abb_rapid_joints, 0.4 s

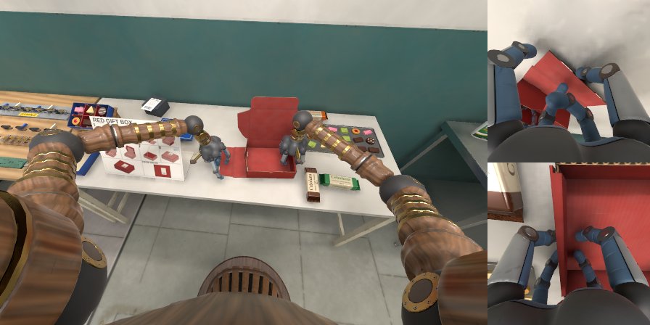R joints 41 55 -87 86 54 -90 -5, 713 -190 871, 1 -1 -100, 66 75 0, 42, tips 0 -32 179, 31 0 178, -2 30 178, -32 0 179. L joints 51 74 -111 97 84 -56 -40, 655 168 880, 2 -34 -94, -7 94 -34, 28, tips 0 33 179, 89 0 179, 0 -15 179, 26 0 114. Torso joints 450. Base. Head 5 55. Camera 106 9 1683, 57 5 -82, 9 -100 0
T_ROB_R: MoveAbsJ [40.9,55.4,-86.7,86.0,54.4,-90.2,-5.1], vmax, fine, tool0;
T_ROB_R: g_MoveTo 42.4;
T_ROB_R: Set_thumb [0.0,-31.6,179.0];
T_ROB_R: Set_index [30.8,0.1,178.2];
T_ROB_R: Set_middle [-1.6,30.3,178.4];
T_ROB_R: Set_ring [-32.0,-0.2,179.0];
T_ROB_L: MoveAbsJ [50.9,73.8,-111.2,97.0,83.8,-55.8,-39.7], vmax, fine, tool0;
T_ROB_L: g_MoveTo 28.1;
T_ROB_L: Set_thumb [0.0,32.7,179.5];
T_ROB_L: Set_index [89.2,0.2,179.4];
T_ROB_L: Set_middle [0.1,-15.0,179.2];
T_ROB_L: Set_ring [25.9,0.0,113.5];
Set_torso [449.6];
Set_base [0.0,0.0,0.0];
Set_head [4.9,55.0];

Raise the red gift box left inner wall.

T_ROB_R: MoveAbsJ [40.2,55.0,-87.6,84.7,53.5,-90.0,-4.7], vmax, fine, tool0;
T_ROB_R: g_MoveTo 47.2;
T_ROB_R: Set_thumb [0.0,-30.8,178.5];
T_ROB_R: Set_index [50.2,-3.0,184.3];
T_ROB_R: Set_middle [-10.2,36.6,181.2];
T_ROB_R: Set_ring [-30.0,1.9,178.0];
T_ROB_L: MoveAbsJ [49.3,73.7,-110.8,96.8,83.3,-55.9,-38.1], vmax, fine, tool0;
T_ROB_L: Set_thumb [0.0,32.8,179.5];
T_ROB_L: Set_index [89.5,0.2,179.4];
T_ROB_L: Set_middle [0.1,-14.9,179.2];
Set_torso [447.5];
Set_base [0.0,0.1,0.0];
Set_head [4.9,55.1];
